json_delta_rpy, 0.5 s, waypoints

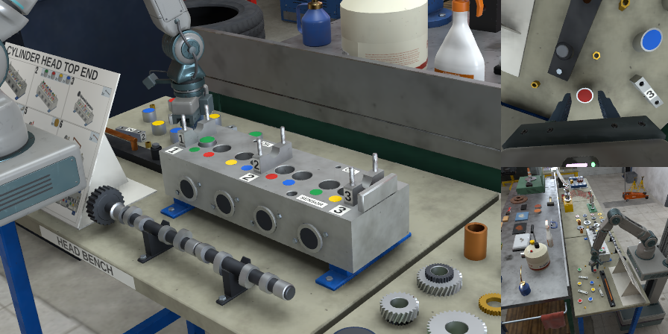R 492 -41 42, 0 0 -100, 86 51 0, 50. Base. Camera -470 -1262 712, 61 67 -43, 71 -70 -9

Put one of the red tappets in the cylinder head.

{"arm": {"position": {"x": 0.2, "y": -0.1, "z": -10.3}, "rotation": {"roll": -0.1, "pitch": -0.1, "yaw": 0.0}}}
